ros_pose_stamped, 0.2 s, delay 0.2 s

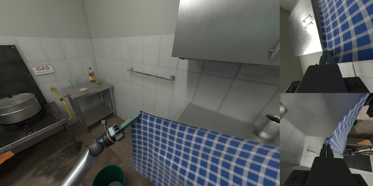R 178 -557 1166, 68 37 -63, -54 84 -9, 2. L 485 -24 1110, 34 -83 45, 47 -26 -84, 2. Head -5 28. Camera 131 -8 1429, 88 -8 -47, -9 -100 0
right_pose: {position: {x: 0.1780, y: -0.5572, z: 1.1661}, orientation: {x: -0.273, y: 0.862, z: 0.081, w: 0.420}}
right_gripper: {position: 0.0019}
left_pose: {position: {x: 0.4851, y: -0.0238, z: 1.1101}, orientation: {x: -0.012, y: 0.527, z: -0.795, w: 0.302}}
left_gripper: {position: 0.0020}
head: {pan: -0.086, tilt: 0.488}

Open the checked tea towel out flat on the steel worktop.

right_pose: {position: {x: 0.2167, y: -0.6134, z: 1.1103}, orientation: {x: -0.316, y: 0.888, z: 0.051, w: 0.330}}
right_gripper: {position: 0.0002}
left_pose: {position: {x: 0.5133, y: -0.0717, z: 1.0925}, orientation: {x: -0.132, y: 0.543, z: -0.761, w: 0.329}}
left_gripper: {position: 0.0004}
